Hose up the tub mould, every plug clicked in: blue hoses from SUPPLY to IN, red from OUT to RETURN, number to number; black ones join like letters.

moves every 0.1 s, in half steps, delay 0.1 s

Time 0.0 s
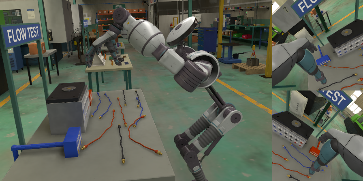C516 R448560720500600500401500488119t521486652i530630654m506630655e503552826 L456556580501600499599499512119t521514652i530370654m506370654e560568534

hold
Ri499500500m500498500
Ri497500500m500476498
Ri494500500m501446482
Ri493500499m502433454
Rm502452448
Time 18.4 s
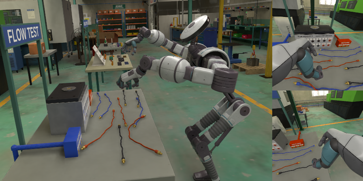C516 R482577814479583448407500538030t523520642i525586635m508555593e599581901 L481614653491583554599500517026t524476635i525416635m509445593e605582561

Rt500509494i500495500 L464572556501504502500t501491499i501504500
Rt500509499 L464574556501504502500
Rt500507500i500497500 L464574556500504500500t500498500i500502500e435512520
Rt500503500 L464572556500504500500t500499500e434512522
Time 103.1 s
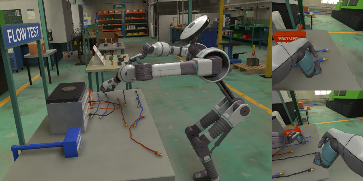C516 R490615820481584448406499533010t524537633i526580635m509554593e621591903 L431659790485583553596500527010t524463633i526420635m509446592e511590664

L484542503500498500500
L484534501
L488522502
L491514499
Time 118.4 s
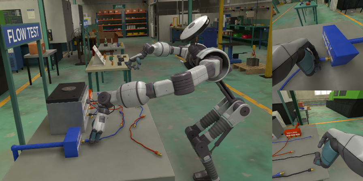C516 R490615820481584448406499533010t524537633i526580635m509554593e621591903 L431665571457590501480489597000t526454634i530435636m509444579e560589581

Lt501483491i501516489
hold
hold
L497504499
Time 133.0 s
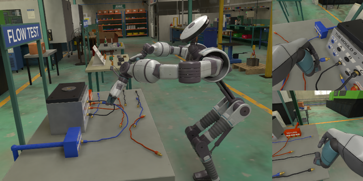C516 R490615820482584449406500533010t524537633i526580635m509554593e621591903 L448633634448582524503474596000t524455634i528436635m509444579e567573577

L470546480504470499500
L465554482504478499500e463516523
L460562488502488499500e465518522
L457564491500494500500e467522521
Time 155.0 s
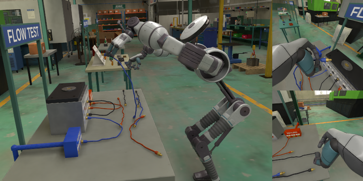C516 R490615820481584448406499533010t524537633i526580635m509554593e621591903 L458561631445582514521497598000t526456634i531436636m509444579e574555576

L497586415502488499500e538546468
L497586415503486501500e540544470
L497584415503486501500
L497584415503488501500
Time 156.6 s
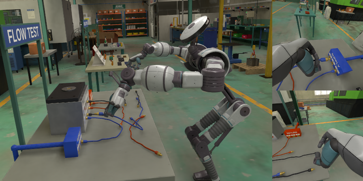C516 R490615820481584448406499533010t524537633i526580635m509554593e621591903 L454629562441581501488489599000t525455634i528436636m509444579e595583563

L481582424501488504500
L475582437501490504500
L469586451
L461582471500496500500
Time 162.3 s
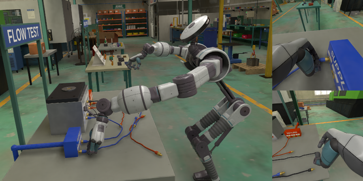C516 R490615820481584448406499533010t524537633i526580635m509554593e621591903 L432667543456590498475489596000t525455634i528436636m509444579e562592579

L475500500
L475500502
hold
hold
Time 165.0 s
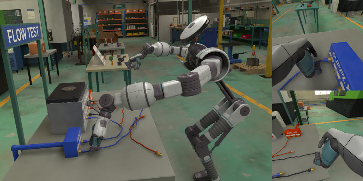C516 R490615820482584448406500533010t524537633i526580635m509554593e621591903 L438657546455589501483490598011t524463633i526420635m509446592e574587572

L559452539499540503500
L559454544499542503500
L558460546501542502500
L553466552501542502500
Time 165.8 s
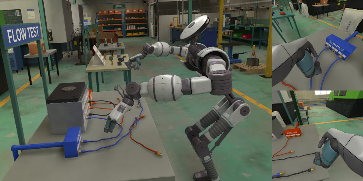C516 R490615820481584448406500533010t524537633i526580635m509554593e621590903 L460644567458588523537493593010t524463633i526420635m509446593e609585560

L541500573501542504500
L542502575501542504500
L542502575501542504500
L542500577503542503500
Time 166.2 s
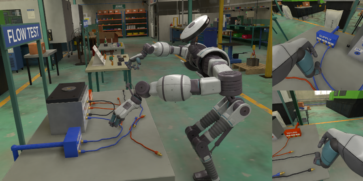C516 R490615820482584448406500533010t524537633i526580635m509554593e621590903 L469644582465587534562495578010t524463633i526420635m509446593e619586559

L542498575503542503500
L542500575503544503500
L542502575503544503500
L542502575503542503500
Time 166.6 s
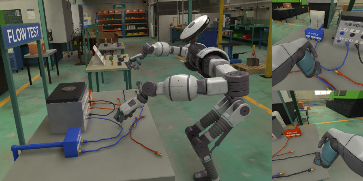C516 R490615820482584448406500533010t524537633i526580635m509554593e621590903 L478643597474586543582496557010t524463633i526420635m509446593e626587558

L542500575503542503500
L540500575503542503500
L540500577505542503500
L542504575505542503500
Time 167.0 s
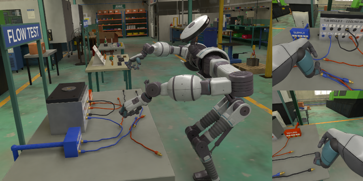C516 R490615820481584448406500533010t524537633i526580635m509554593e621590903 L487643612485586550595498532010t524463633i526420635m509446593e630587558

L541508573505542503500
L542514570505542503500
L540520569505542503500
L529528562504536501500
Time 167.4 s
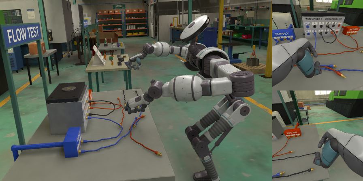C516 R490615820482584448406500533010t524537633i526580635m509554593e621590903 L496645627498584554600499505010t524463633i526420635m509446593e630587558

L517534551504528501500
L502538537502518499500
L494536525502510499500
L490528514
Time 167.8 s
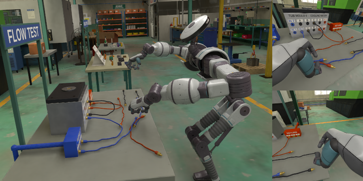C516 R490615820482584448406500533010t524537633i526580635m509554593e621590903 L499652636507584554599500487010t524463633i526420635m509446593e624589558

L494518506
hold
L498502501
hold
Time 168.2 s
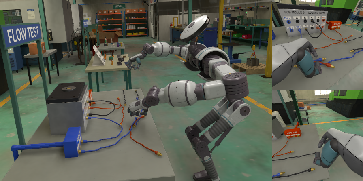C516 R490615820482584448406500533010t524537633i526580635m509554593e621590903 L498655638508583555599500486010t524463633i526420635m509446593e623589558

L500500500
hold
hold
L500500500
hold
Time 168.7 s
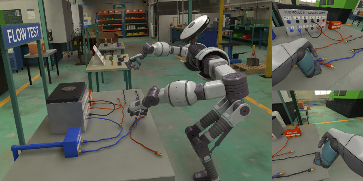C516 R490615820481584448406500533010t524537633i526580635m509554593e621590903 L498655638508583555599500486010t524463633i526420635m509446593e623589558

hold
L497506499
L494514500501498502500
L490522501
L488526502500496500500
L486526503
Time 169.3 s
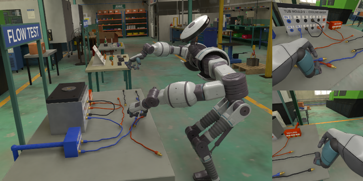C516 R490615820481584448406500533010t524537633i526580635m509554593e621590903 L497658638507583555599500487010t524463633i526420635m509446593e621590559

L489522504
L491516503
L494510502
hold
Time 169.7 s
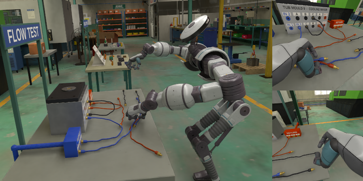C516 R490615820482584448406500533010t524537633i526580635m509554593e621590903 L494662639506583555599500488010t524463633i526420635m509446593e618591559

hold
hold
L500500500t500498500i500504500
L500502500t501496500i501505500
hold
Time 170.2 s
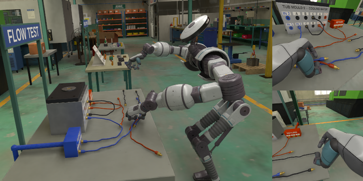C516 R490615820481584448406500533010t524537633i526580635m509554593e621590903 L494663639506583555599500488007t524462633i526423635m509446593e618591559

Lt500497500i501505500
Lt500498500i501505500
Lt499497500i500505500
Lt500497500i500505500
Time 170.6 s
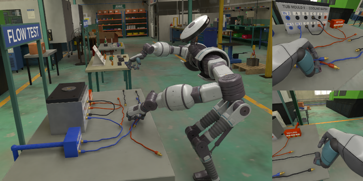C516 R490615820482584448406500533010t524537633i526580635m509554593e621590903 L494663639506583555599500488000t524458633i527429635m509446593e618591559

Lt500496500i500505500
Lt500496500i500505500
Lt500496500i500503500
Lt500496500
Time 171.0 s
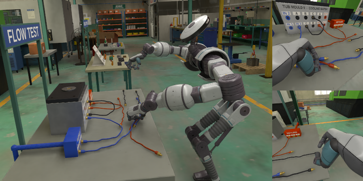C516 R490615820481584448406500533010t524537633i526580635m509554593e621590903 L494663639506583555599500488000t524454633i528435636m509446593e618591559

Lt500496500
Lt500499500
Lt500498499i500503499m500500498
Li501503498m500500496
L500496500
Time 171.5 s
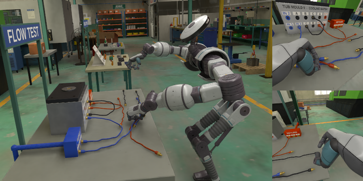C516 R490615820482584448406500533010t524537633i526580635m509554593e621590903 L494663639506583555599500488000t524452634i528435636m509446591e618591559

L500486500m500500496
L500472500i500502499m500500497
L500454500m500500497
L500438500
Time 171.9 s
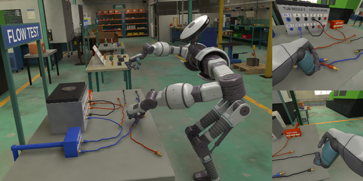C516 R490615820482584448406500533010t524537633i526580635m509554593e621590903 L494659639506583555599500489000t524452633i528435635m509446587e619590559

L500426500
L500424500
L500430500i500501499
L500446500
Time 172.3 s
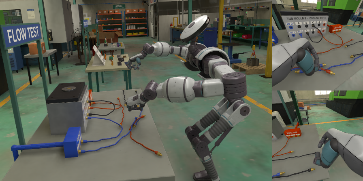C516 R490615820481584448406500533010t524537633i526580635m509554593e621590903 L494643638506583555599500489000t524452633i528435635m509446586e621588558

L500460500t500499499
L501478502
hold
hold
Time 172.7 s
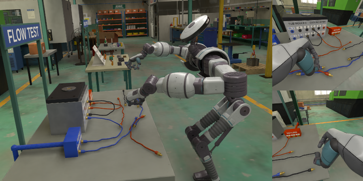C516 R490615820481584448406500533010t524537633i526580635m509554593e621590903 L494637639506583555599500489000t524452633i528435635m509446586e622587558

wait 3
L502504499t500500499i500500499
L501506497t500505500i499494500m500500503
L503512497t500510500i498488500m500501505
L503518497t500510501i498486501
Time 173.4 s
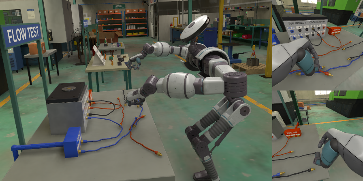C516 R490615820481584448406500533010t524537633i526580635m509554593e621590903 L494638638506583555599500489000t524454633i527432635m509446587e622588558

L506524498i499491500m500500504
L508526497
L509526497500498500500m500499502
L509526497
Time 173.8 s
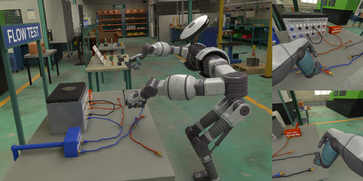C516 R490615820482584448406500533010t524537633i526580635m509554593e621590903 L496643638506583555599500489009t524463634i526420635m509446592e623588558

L508526497
L507528496
L507530496
L507528496
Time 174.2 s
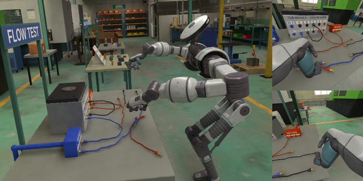C516 R490615820481584448406500533010t524537633i526580635m509554593e621590903 L497649637506583555599500489010t524463634i526420635m509446593e625589558

L506524498
L506520498
L504514499
L502510499
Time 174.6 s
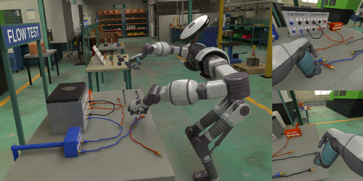C516 R490615820481584448406500533010t524537633i526580635m509554593e621590903 L499653637506583555599500489010t524463634i526420635m509446593e625589558

hold
hold
hold
hold
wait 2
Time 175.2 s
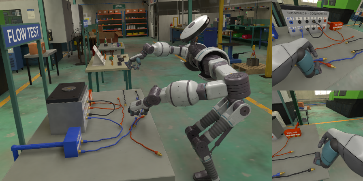C516 R490615820482584448406500533010t524537633i526580635m509554593e621590903 L499654637506583555599500489010t524463634i526420635m509446593e625589558

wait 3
L498506501
L494516502500498500500
L489526504
L483532506
L484530508
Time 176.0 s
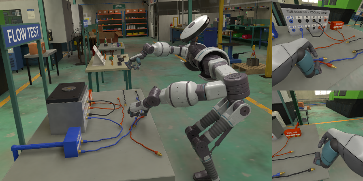C516 R490615820481584448406499533010t524537633i526580635m509554593e621590903 L497657637505583555600500490010t524463634i526420635m509446593e622590558

L487526504e479500501
L491518503
L492510503
hold
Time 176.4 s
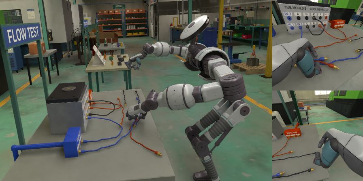C516 R490615820481584448406499533010t524537633i526580635m509554593e621590903 L494662638505583555600500490010t524463634i526420635m509446593e619591559

hold
hold
L500502500t501498499i500501500
Lt500494499i500505500
Lt500495500
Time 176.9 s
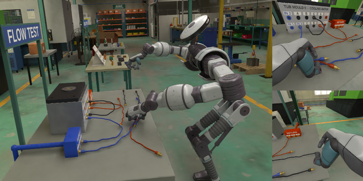C516 R490615820481584448406500533010t524537633i526580635m509554593e621590903 L494663638505583555600500490007t524461633i526422635m509446593e618591559

Li500505500
Lt500498500i500505500
Lt500498500i500505500
Lt500497500i500505500
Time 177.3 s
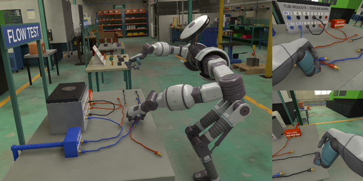C516 R490615820481584448406500533010t524537633i526580635m509554593e621590903 L494663638505583555600500490000t524457633i527427635m509446593e618591559

Lt500497500i500505500
Lt500496500i500505500
Lt500496500i500504500
Lt500496500
